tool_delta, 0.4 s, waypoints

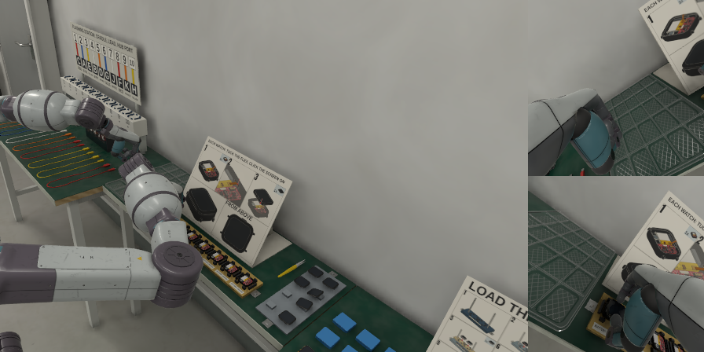R -273 836 1174, 2 100 -3, 72 0 70, 14, tips 24 33 133, 26 82 135, 8 55 85. L -466 751 1381, 0 100 0, -71 0 -71, 0, tips 30 -54 100, 26 -60 154, 8 -54 93. Base. Camera 868, 4 49 87, 100 -8 0

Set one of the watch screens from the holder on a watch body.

R499501512500500500497t500501500i501497499m500500499 L500500500500500500500t500500500i501500500m500500500 B500500500
